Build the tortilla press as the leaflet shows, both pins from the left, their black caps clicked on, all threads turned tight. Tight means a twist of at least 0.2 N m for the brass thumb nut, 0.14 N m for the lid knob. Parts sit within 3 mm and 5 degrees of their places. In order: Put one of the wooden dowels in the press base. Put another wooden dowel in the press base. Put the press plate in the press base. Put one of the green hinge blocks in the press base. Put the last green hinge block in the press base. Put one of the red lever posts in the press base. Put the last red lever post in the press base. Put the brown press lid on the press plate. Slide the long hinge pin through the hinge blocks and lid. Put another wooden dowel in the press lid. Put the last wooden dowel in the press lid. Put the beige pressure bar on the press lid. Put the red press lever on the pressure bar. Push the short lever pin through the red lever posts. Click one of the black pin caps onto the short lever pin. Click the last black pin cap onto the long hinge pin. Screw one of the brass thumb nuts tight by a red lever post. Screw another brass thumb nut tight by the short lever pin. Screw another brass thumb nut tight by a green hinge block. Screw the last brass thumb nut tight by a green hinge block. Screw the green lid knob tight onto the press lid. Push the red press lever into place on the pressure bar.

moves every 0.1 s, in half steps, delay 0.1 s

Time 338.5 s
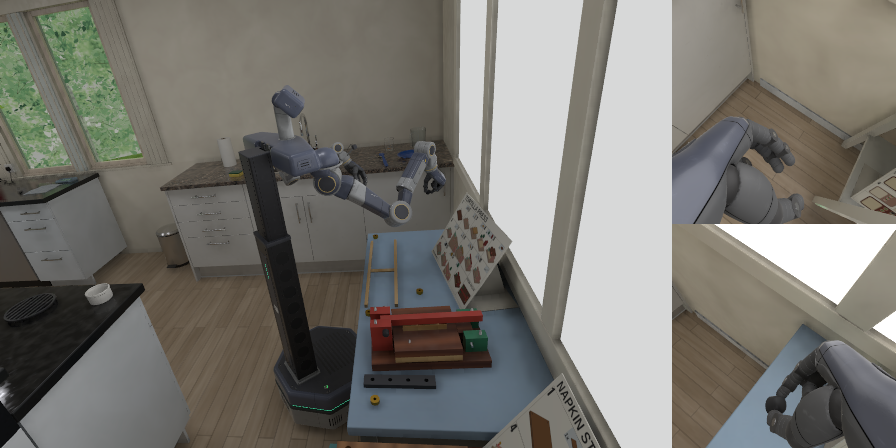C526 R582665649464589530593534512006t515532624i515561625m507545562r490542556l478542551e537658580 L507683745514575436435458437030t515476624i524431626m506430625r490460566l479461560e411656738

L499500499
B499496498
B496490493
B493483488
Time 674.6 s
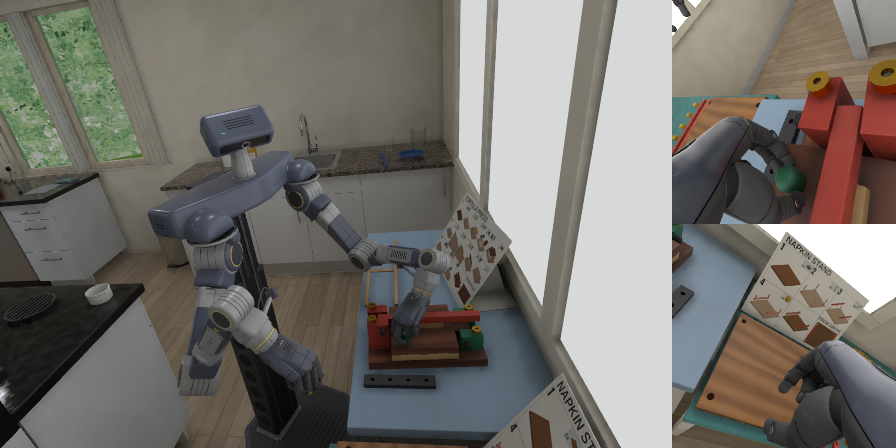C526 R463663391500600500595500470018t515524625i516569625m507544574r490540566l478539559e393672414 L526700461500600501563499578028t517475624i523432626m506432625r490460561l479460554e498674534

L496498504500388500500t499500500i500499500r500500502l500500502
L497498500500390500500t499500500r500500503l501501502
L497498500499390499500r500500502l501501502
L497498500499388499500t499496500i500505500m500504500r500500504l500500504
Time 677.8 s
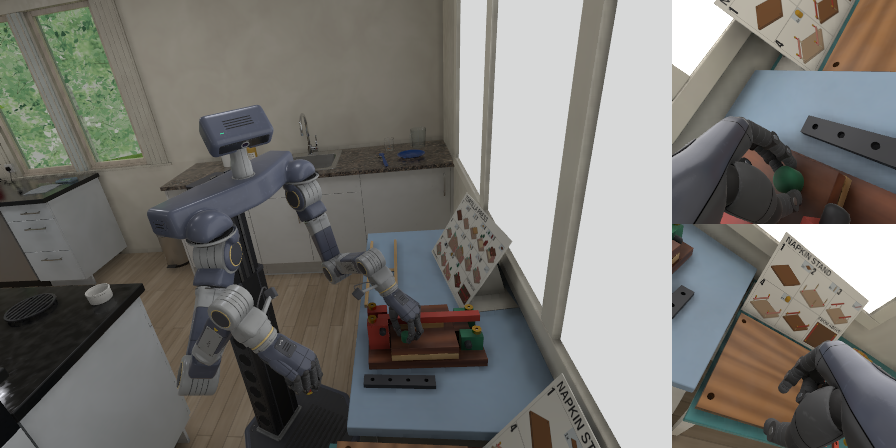C526 R463663391500600500595500470018t515524625i516569625m507544574r490540566l478539559e394672414 L525700461500600500428500569022t515471625i524435626m506433625r490460566l479461559e475687541

L502498504500610500500t500490497i499507498m500505498l501500497
L502498504500614500500t499490497r500500497l501500497
L500498503499614499500r500500497
L501498501497614500500l500500498
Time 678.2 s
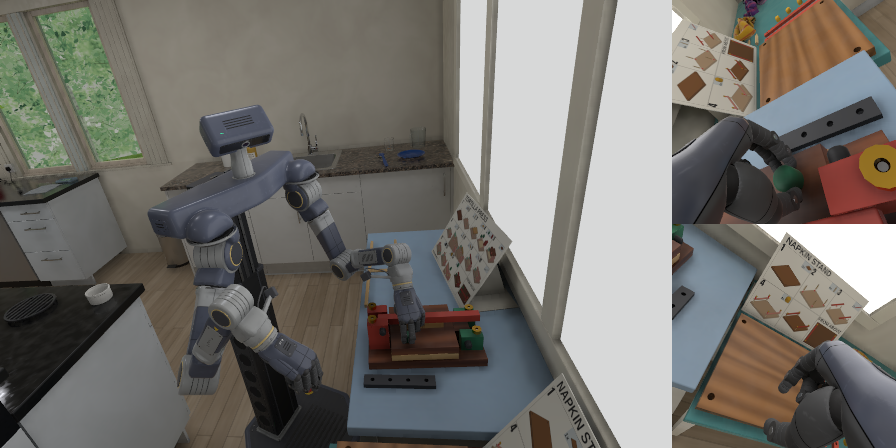C526 R463663391500600500595500470018t515524625i516569625m507544574r490540566l478539559e394672414 L525700462500600501508499600020t516470624i524436626m506433625r491460561l480461555e487683540

L501496501499614501500r500500497l500500498
L501496501499612501500t500492498i499505498m500503499
L500498500499612501500t500497500i500502500m500501500r500499500l501500500
L500496500499606501500t500501500i500499500m500499500r500500502l500500501
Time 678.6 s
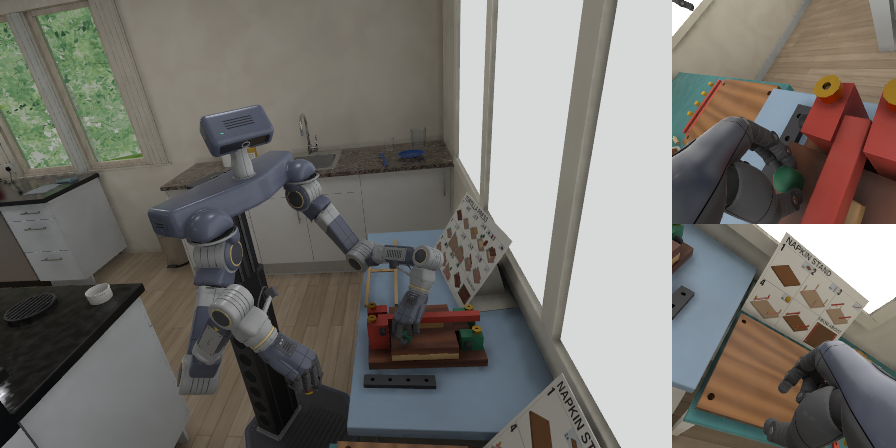C526 R463663391500600500595500470018t515524625i516569625m507544574r490540566l478539559e393672414 L526701462500600501573499569020t516470624i524436625m506434625r491460559l479461553e499673534

L500496500499568501500t500502500i500498500m500497500
L499496501t499503500i500497500m500496500l500500501
Lm500498500
Lm500501500
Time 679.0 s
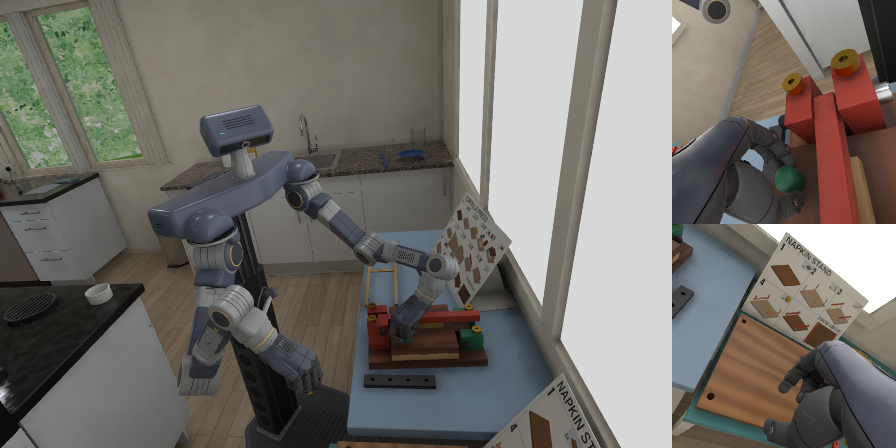C526 R463663391500600500595500470018t515524625i516569625m507544574r490540566l478539559e393672414 L526700461500600500594500534027t516474625i524433626m506431625r491460561l479461555e507661526

L499498504500492500500
L499498501500454500500i499498499m500501500r500500502l500500502
L499498501500412500500t499501500
L497498506499392499500
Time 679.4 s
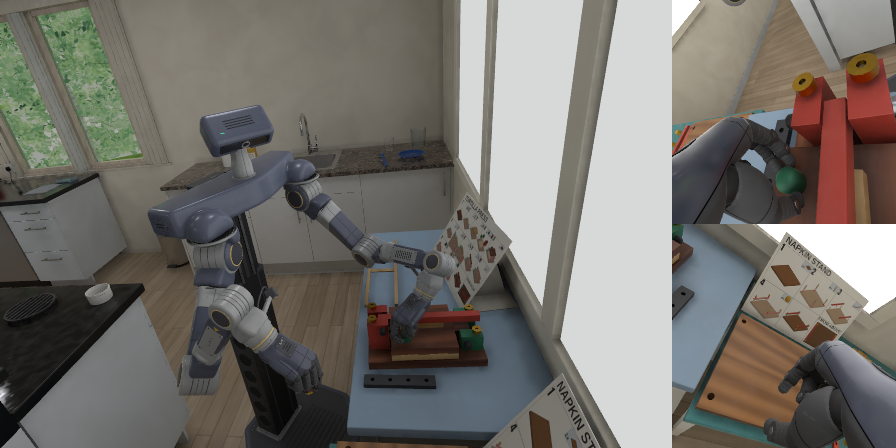C526 R463663391500600500595500470018t515524625i516569625m507544574r490540566l478539559e393672414 L526700461500600501583500555027t516474625i524432625m506432625r491460562l479461556e505665528

L497498506499388499500r499500502l500500502
L496498504500388500500
L497498503500390500500i500501501l500500502
L497498500500390500500r500500502
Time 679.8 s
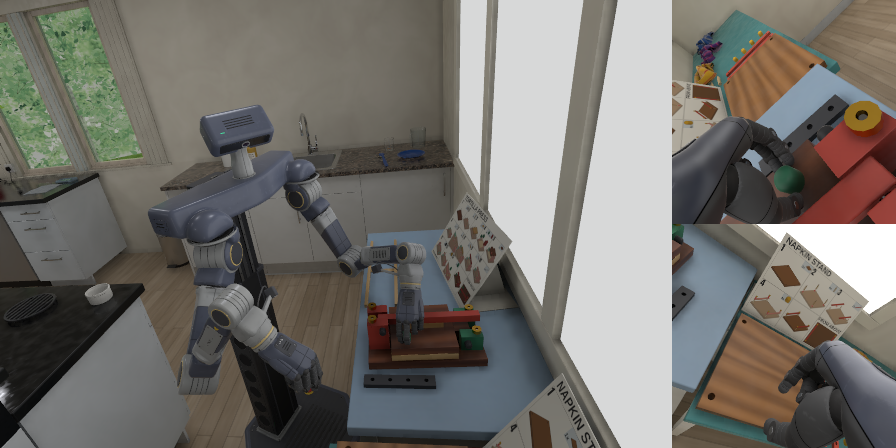C526 R463663391500600500595500470018t515524625i516569625m507544574r490540566l478539559e393672414 L525700462500600501504499600029t515475625i524431625m506431625r490460564l479461558e486683541

L497498500500388500500t500495499i500503500m500499500r500499502l500500501
L496498502500388500500t500494500i500506500
L496498502499398499500i500506500
L499498501499436499500t500496500i500500499
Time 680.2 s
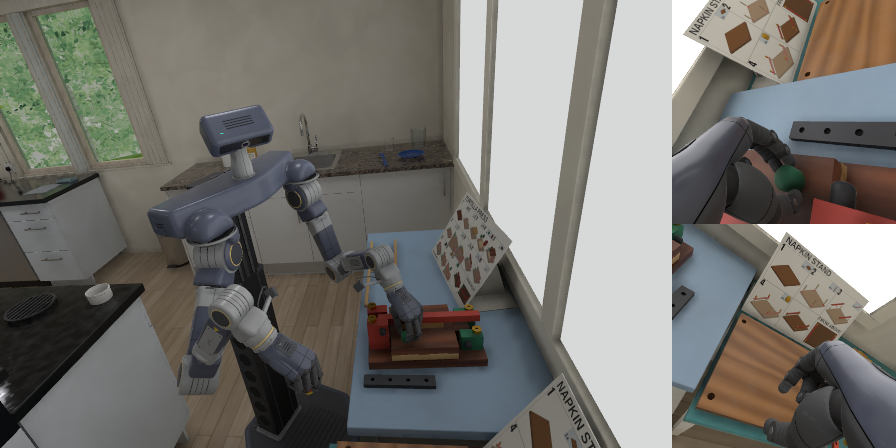C526 R463663391500600500595500470018t515524625i516569625m507544574r490540566l478539559e394672414 L525700462500600500437500578024t515471624i524433626m506431625r490460566l478461559e477687542

L501500501500484500500t500499499i499503499
L502500504501542501500t500495498i499505498m500503499r500500498l501500499
L502500504501588501500t501491497i499507499m500505499r500500497l501500497
L503500506500608500500t500489497
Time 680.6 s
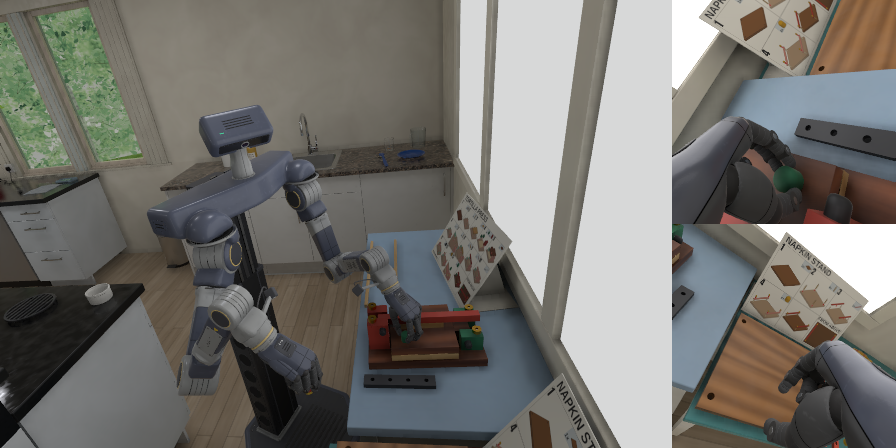C526 R463663391500600500595500470018t515524625i516569625m507544574r490540566l478539559e394672414 L525700462499600501448499586021t516469624i524435625m506432624r490460565l479461558e478687542

L503498506499612499500r500500497l501500497
L503498503499614499500i499506498r500500497l501499498
L504498501499614501500l501499498
L503498500499614501500r500500497l500500498
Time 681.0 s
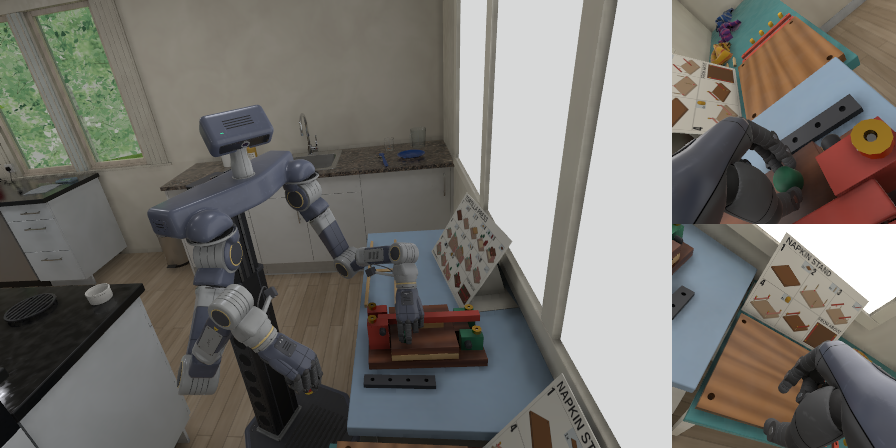C526 R463663391500600500595500470018t515524625i516569625m507544574r490540566l478539559e394672414 L525700462500600501529499596020t516469624i524436625m506432625r490460561l479460555e492680539

L503498500497614500500t499493498i500504499m500502499l500500498
L501498499497614500500t499497500i500501500m500501500r500500501l500500501
L500498497499598501500t500501500i500499500m500499500
L499498499499520501500t499502500i499498500m500498500
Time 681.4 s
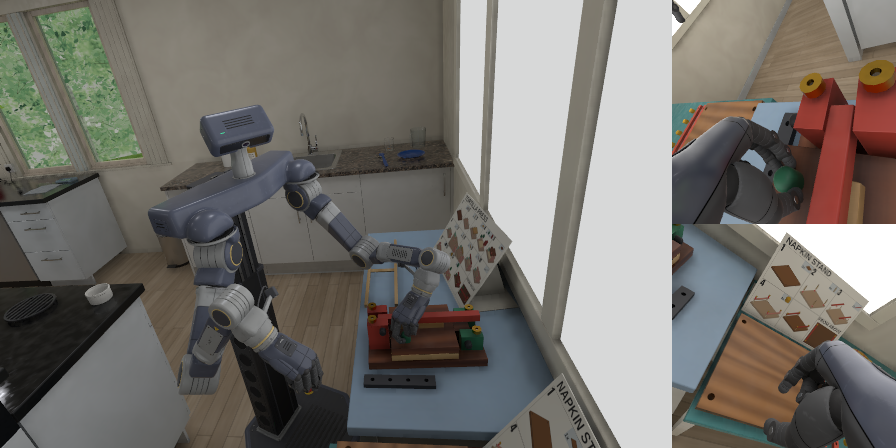C526 R463663391500600500595500470018t515524625i516569625m507544574r490540566l478539559e394672414 L526700462500600500585499553022t517470624i524435625m506432625r490460560l479460554e503668531

L499498501500436500500i500498500m500497500
L496498507500398500500m500499500
L496498507499390501500m500502500
L496498504500388500500
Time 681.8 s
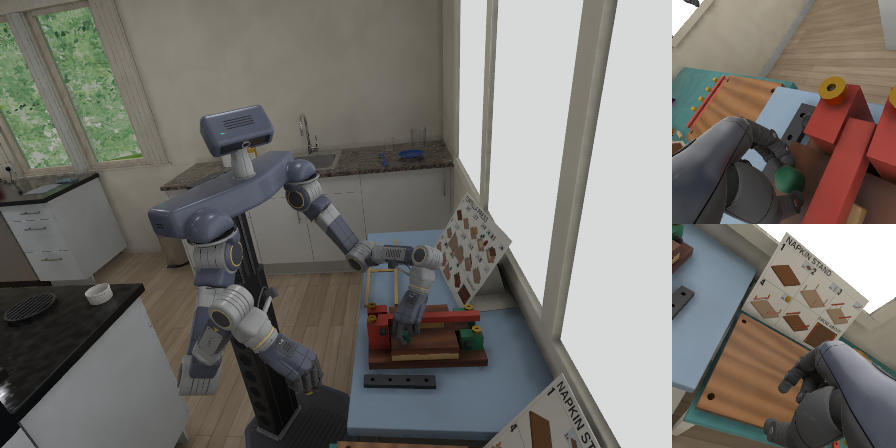C526 R463663391500600500595500470018t515524625i516569625m507544574r490540566l478539559e393672414 L526700462500600500545500589026t516472624i524433625m506431625r490460562l479460555e495677538

L497498500500388500500t500501500i500499500
L497498500499390499500
L496498502500390500500t499497500i500505500m500499500r500500504l500501504
L497498503500388500500t499496500
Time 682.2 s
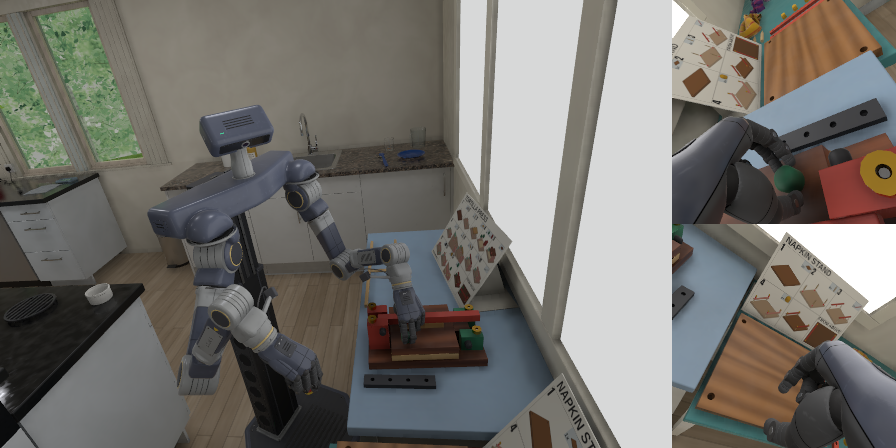C526 R463663391500600500595500470018t515524625i516569625m507544574r490540566l478539559e393672414 L525700462500600500474500596026t516473624i524432625m506432625r490460562l479460555e483685542

L499498501500396500500t499496500i500506500
L499498501499434499500t500501500i499502499
L503498503500484497500t500497499i498504499m500502500
L503500506503542500500t501492498i498505498m500504499r500500498l500499498
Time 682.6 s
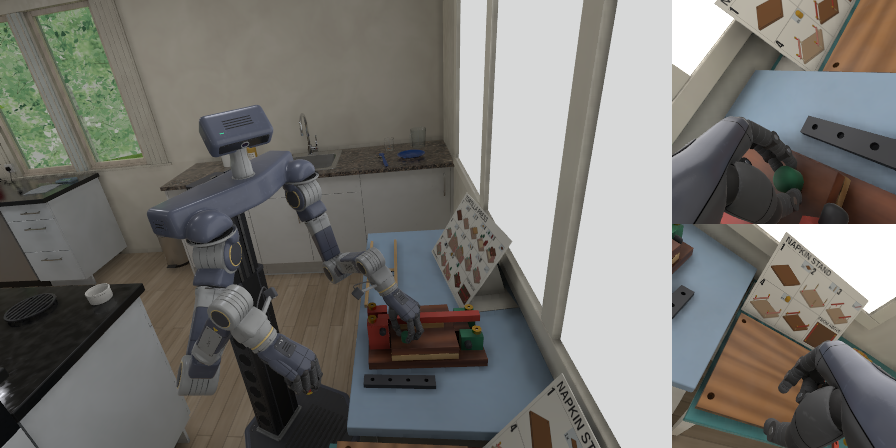C526 R463663391500600500595500470018t515524625i516569625m507544574r490540566l478539559e394672414 L525700461500600500425501566023t515471624i524435626m506431625r490460566l479461559e476687541

L502500507501588501500t501489497i499507498m500505499r500500497l501500497
L502500507500608500500i499507498l501499497
L503500506499614499500i499508498m500504499r500500497l501499498
L503500503500614500500t499491498r500500497l500500498
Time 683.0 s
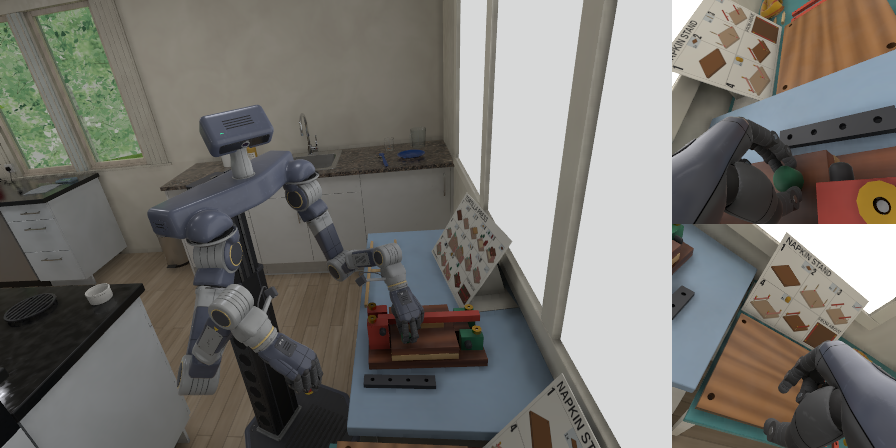C526 R463663391500600500595500470018t515524625i516569625m507544574r490540566l478539559e394672414 L525700462500600501487499599020t516469624i524436625m506432625r490460562l479460556e484684542

L503498503499614501500l500500498
L503498503499614501500i499507498r500500497l500500498
L503500500499614501500t499492498i499505499m500502499
L503500500499614501500t500497500i500501500m500501500r500500501l500500501
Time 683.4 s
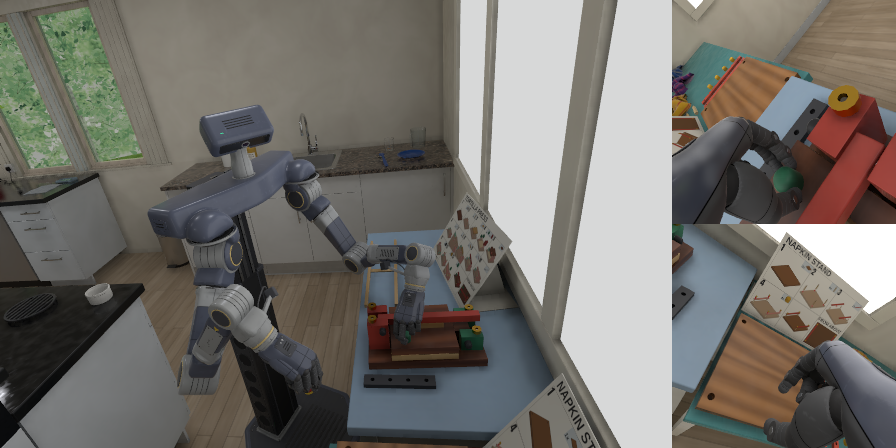C526 R463663391500600500595500470018t515524625i516569625m507544574r490540566l478539559e394672414 L525700462501600501565499576020t516470624i524437625m506433625r491460559l479460553e500673535

L500498500499600501500t500501500i500499500m500499500
L500498500497522500500t500502500i500498500m500497500
L499500501497438500500t499502500i500497500m500496500
L497498506497398500500t499501499m500498500
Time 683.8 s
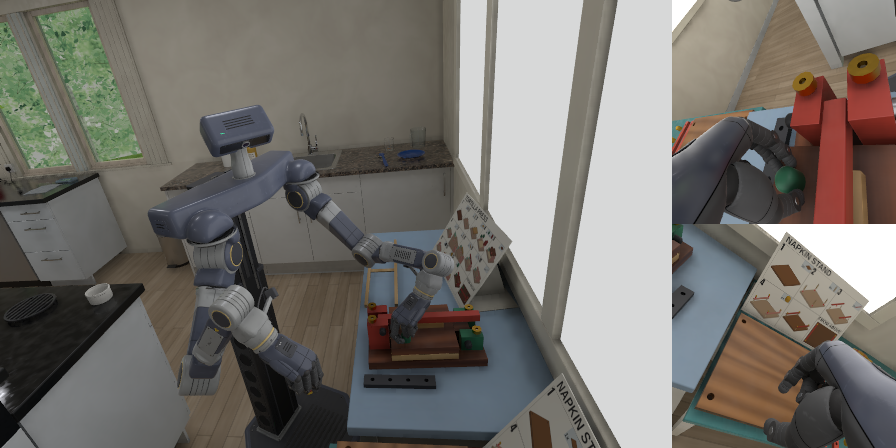C526 R463663391500600500595500470018t515524625i516569625m507544574r490540566l478539559e394672414 L526700461501600501577499564026t517473625i525434626m506430625r491460561l479460555e503669532

L496496507499388501500m500502500
L496496504499388501500t500501500i500498500r500500501l500500501
L497498500500388500500
L497498500500390500500r500500501
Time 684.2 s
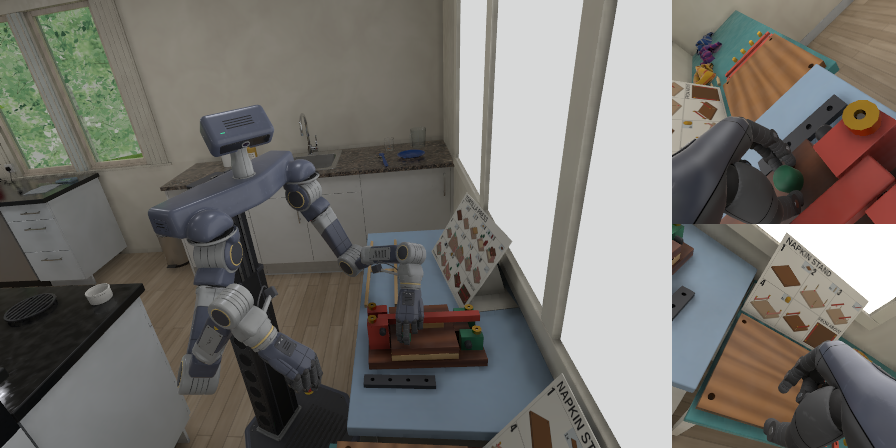C526 R463663391500600500595500470018t515524625i516569625m507544574r490540566l478539559e393672414 L525700462500600501504499600027t516474624i525432626m506431625r491460562l478460556e487683541

L499498501500390500500t499496500i499506500m500499501r499500504l501501504
L499498501500388500500t499495500
L497498500499396499500t499495500i499504500
L500498503499434499500t500496500i499500499l500500501
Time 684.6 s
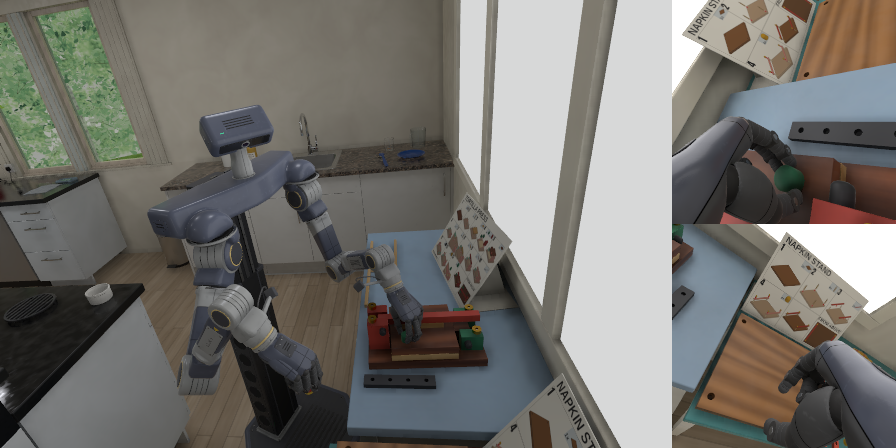C526 R463663391500600500595500470018t515524625i516569625m507544574r490540566l478539559e394672414 L525700462499600500437499578023t515470625i524434626m506430626r490460565l479461559e478687542

L502500504500484500500t500499500i499504499m500501500
L503500506503542500500t500495499i499507499m500504499
L503500506501588499500t500492497i499509498m500505498r500500497l501500497
L500500506500608500500t500491497i499509498m500505498
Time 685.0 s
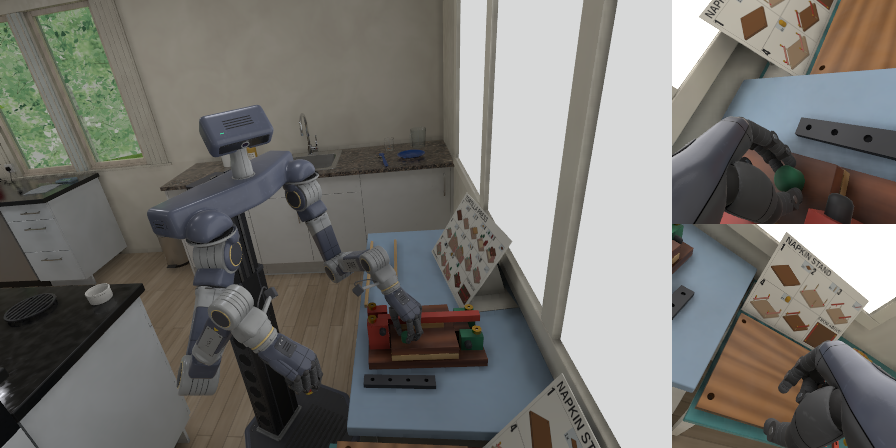C526 R463663391500600500595500470018t515524625i516569625m507544574r490540566l478539559e394672414 L525700462500600501448499586021t516469625i524435626m506432625r490460565l479461559e478686542

L502500504500612500500t500490497
L503498503499614501500t500489497i499509498r500500497l501500497
L503498503497614500500
L501498501497614500500r500500497
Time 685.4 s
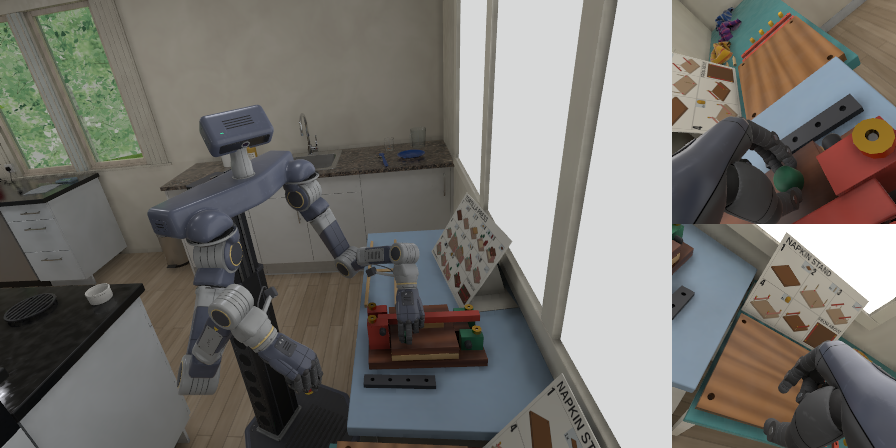C526 R463663391500600500595500470018t515524625i516569625m507544574r490540566l478539559e394672414 L525700462500600501519499598020t516469624i524436626m506433625r490460562l479461556e488682541

L501498501499614501500t500491497i499506498m500503499l500500499
L500498500499614501500t500497500i499502500m500501500r500500501l500500501
L500498500499606501500t500501500i500499500m500499500
L499496501499566501500t500502500i500497500m500497500
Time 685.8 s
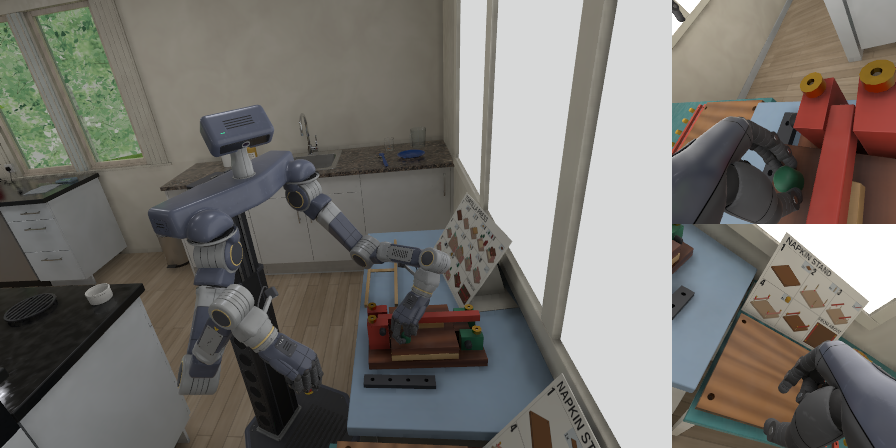C526 R463663391500600500595500470018t515524625i516569625m507544574r490540566l478539559e394672414 L526700462500600501585499552021t516470625i525435626m506433625r490461561l479461555e504668532

L499496501499524501500t499503500i500496500m500496500
hold
Li500498500m500501500
L497498503499494499500m500503500
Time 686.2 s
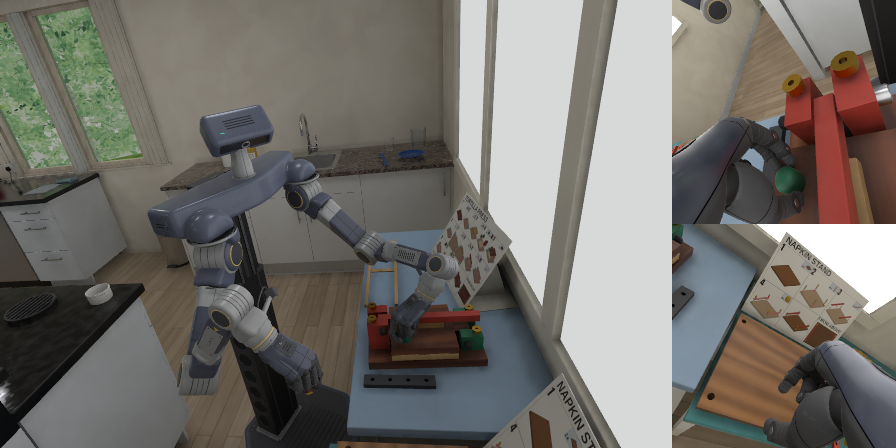C526 R463663391500600500595500470018t515524625i516569625m507544574r490540566l478539559e393672414 L526700462500600500594500535028t516473625i525432626m506429625r490460562l479461556e507661527

L499500501499454499500
L497502500500412500500
L497500503500392500500
L496498504500390500500
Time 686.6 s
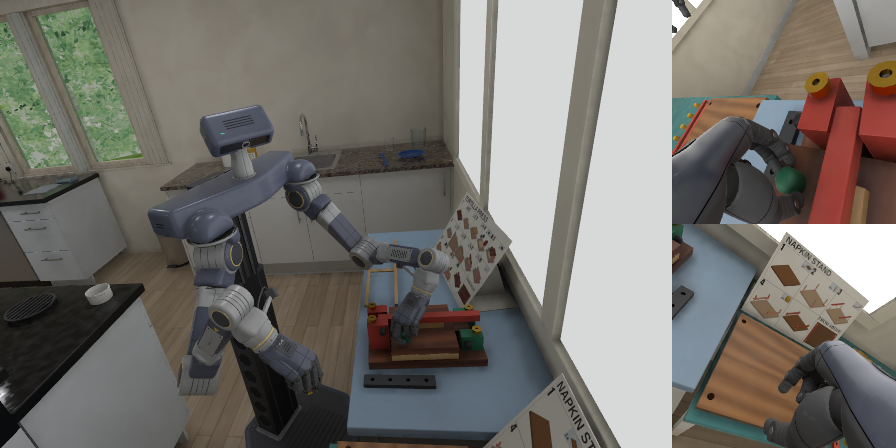C526 R463663391500600500595500470018t515524625i516569625m507544574r490540566l478539559e393672414 L526700461500600500562499578028t516474625i525431626m506432625r490460562l479461556e499673536

L496498504500388500500
L497498503500388500500t500501499i500498499r500500502l500500501
L497498500500390500500i499499499l500500502
L497498500500390500500t499495500i499508500m501503501r500499504l500500504
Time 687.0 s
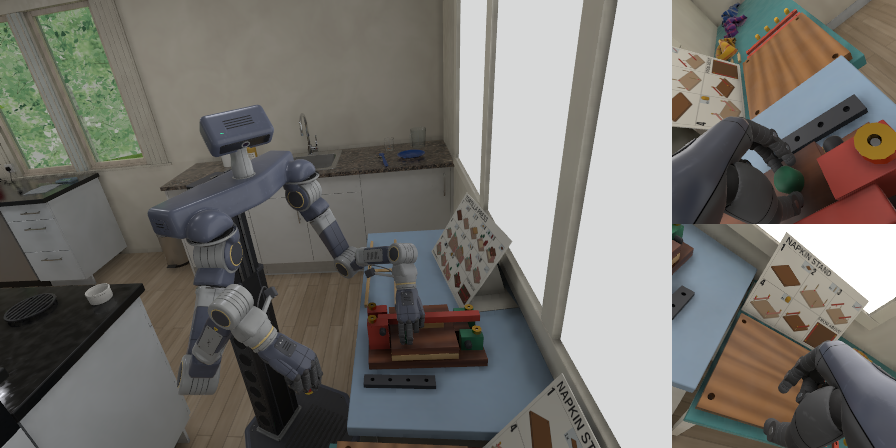C526 R463663391500600500595500470018t515524625i516569625m507544574r490540566l478539559e393672414 L525700462500600501494499600028t516474624i525430626m506432625r490461563l479461556e487683542

L496500502500388500500t499496500i499505500m501499500
L496500502499396499500i500506500
L499498501499436499500t501500500m500502499
L500498503500484500500t501496499i499505499m499505499
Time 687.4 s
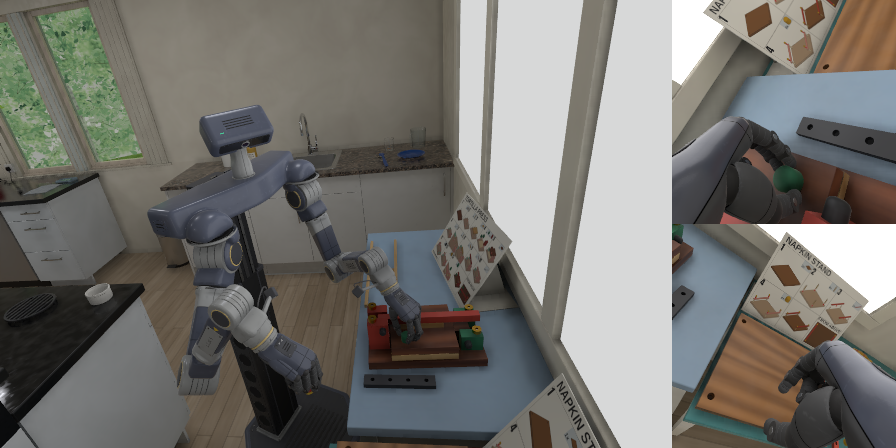C526 R463663391500600500595500470018t515524625i516569625m507544574r490540566l478539559e394672414 L524700461500600500426500568024t515471624i524435626m507430625r490460566l479461560e477687542

L502500504501542501500t501492498i499506498m499507499r500500497l501500498
L500500506501588501500t501488497i499508498
L500500506500608500500t500489497r500500497l501500497
L502500504499614499500m500505498r500500497l501500497
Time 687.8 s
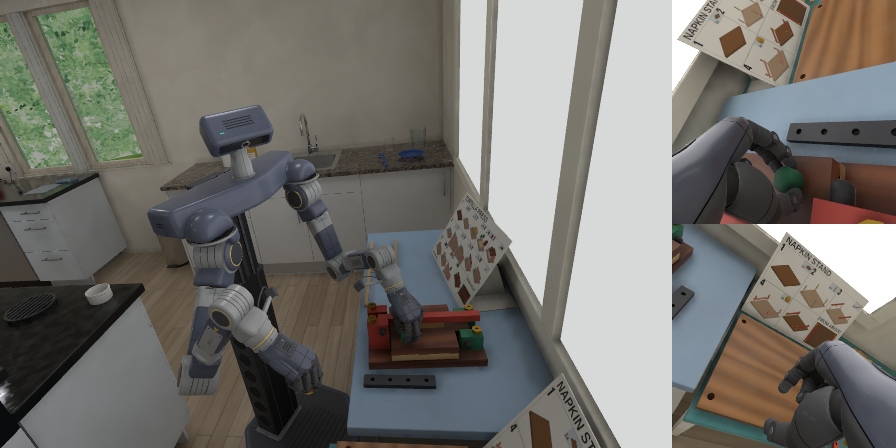C526 R463663391500600500595500470018t515524625i516569625m507544574r490540566l478539559e394672414 L525700462499600501457499590020t516470624i524436626m506433625r490460564l479461558e479686542

L502500504499614499500t499490497r500500497
L501500501500614500500r500500497l500500498
L501498501499614501500r500500497l500500498
L501498501499614501500t499492498i499504498m500503499
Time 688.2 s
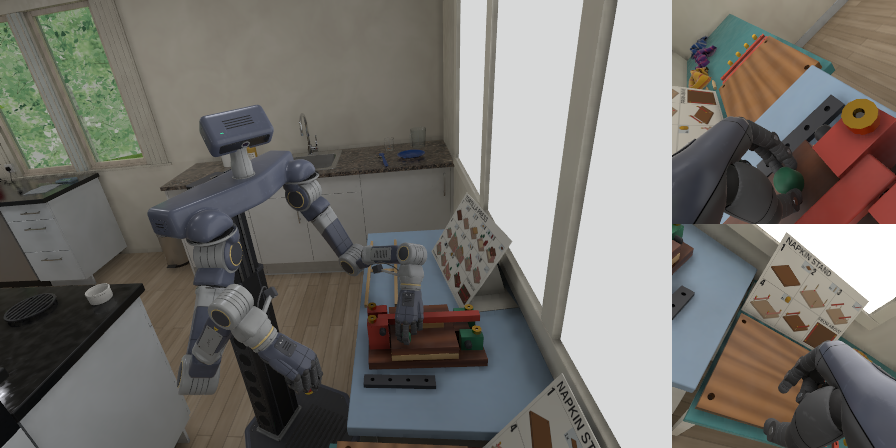C526 R463663391500600500595500470018t515524625i516569625m507544574r490540566l478539559e394672414 L525700462501600501539499592020t516471624i524437626m506434625r490460560l479461555e492680540

L500498500499614501500t500497500i500501500m500501500r500500501l501500500
L500498500499598501500t500501500i500499500m500499500l500500502
L500498500499520501500t500502500i500498500m500497500
L499498501497438500500t499503500i500497500m500496500l500500501
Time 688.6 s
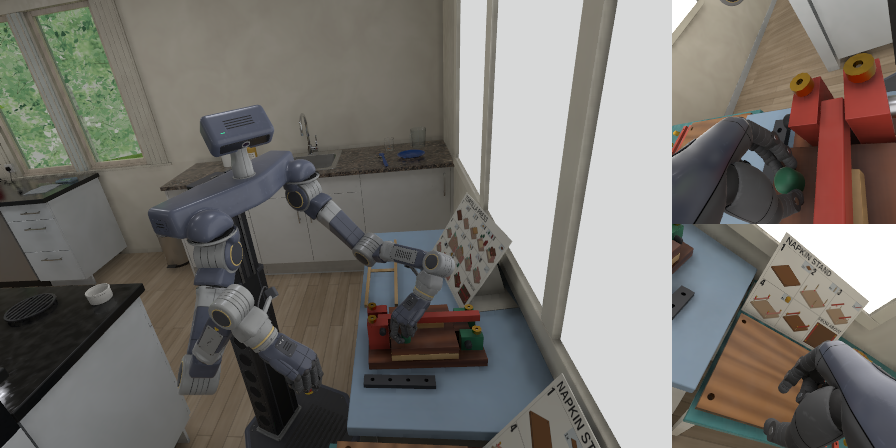C526 R463663391500600500595500470018t515524625i516569625m507544574r490540566l478539559e393672414 L526700461500600501587499550024t517473625i525435626m506433625r490460561l479461555e506665530

L497500506497398500500m500498500
L496498507500390500500i500498500m500501500
L497496503500388500500i500496500m500501500r500500502l500500501
L497496500500388500500i499497500l500500502
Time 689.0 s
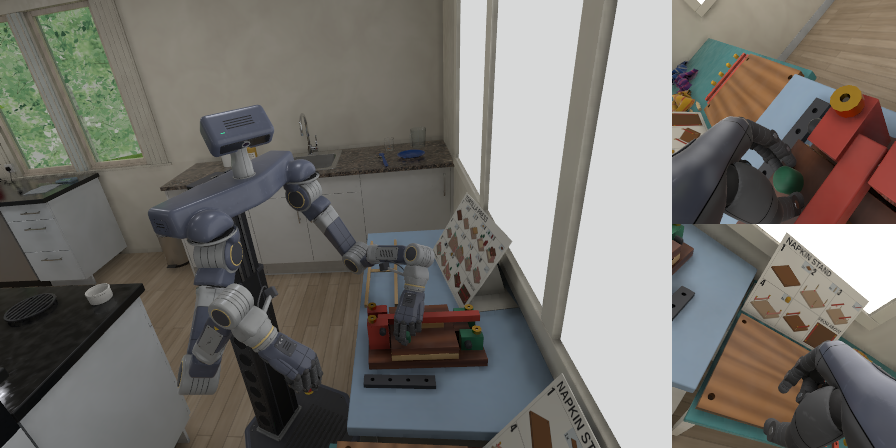C526 R463663391500600500595500470018t515524625i516569625m507544574r490540566l478539559e393672414 L525700462500600501525499597028t516475625i525432626m506432625r490460561l479461556e491680540

L497498500500390500500r500500502
L496500502500390500500t499495500i499506500m501503501r500500504l500500503
L496500502500390500500m501504501
L497498500499396499500t499495500i500507500m500499500
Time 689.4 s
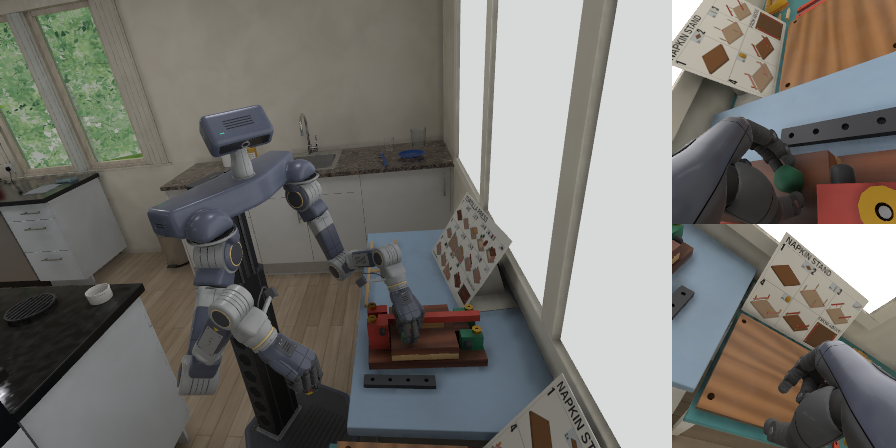C526 R463663391500600500595500470018t515524625i516569625m507544574r490540566l478539559e393672414 L525700462499600500454499589025t515473625i524433626m506432626r491460565l478461558e481686543

L499498501499434499500t500495500i500501499m500499499
L500498503500484500500t501497499i499504499m500505498
L502500504503542500500t501493497i499506498m500508498r500499498l501500498
L503500506503588500500r500500497
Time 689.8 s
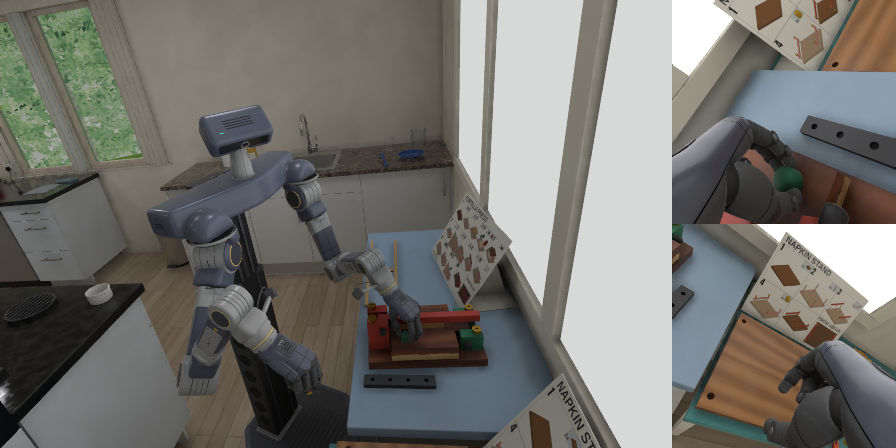C526 R463663391500600500595500470018t515524625i516569625m507544574r490540566l478539559e394672414 L525700461500600500428500569022t515470625i524435626m507432625r491460566l478461559e477687541

L500500506500608500500t500492498m500505499l501500497
L500498506497614500500t499490498m500505499r499500497
L502498504499614501500t499489497i499506498r499500497l501500498
L501498501500614500500i499507498m500506498r500500497l500500498
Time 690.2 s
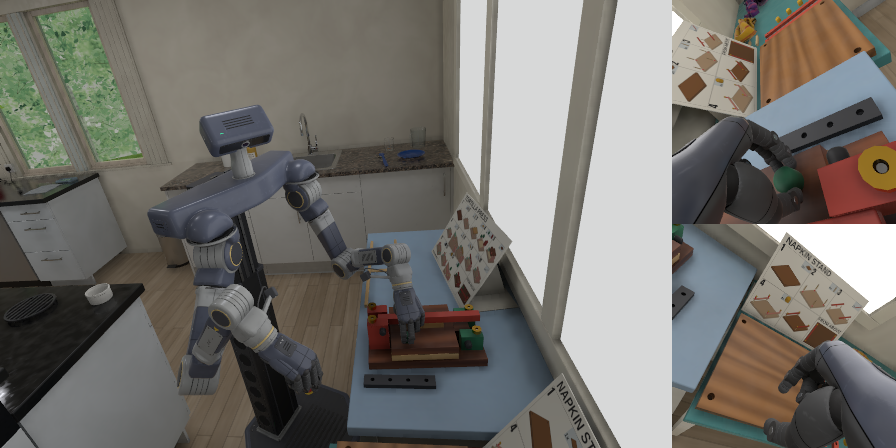C526 R463663391500600500595500470018t515524625i516569625m507544574r490540566l478539559e394672414 L525700462500600501508499600020t517470624i524436625m507434625r490460562l479461556e488682542

L501498501500614500500r500500497l500500498
L501498501499614501500t499491498i499504499m500504499
L500498500499614501500t500497500i500501500m500501500r500500501l501500500
L500498500499598501500t499500500i500499500m500499500l500500501
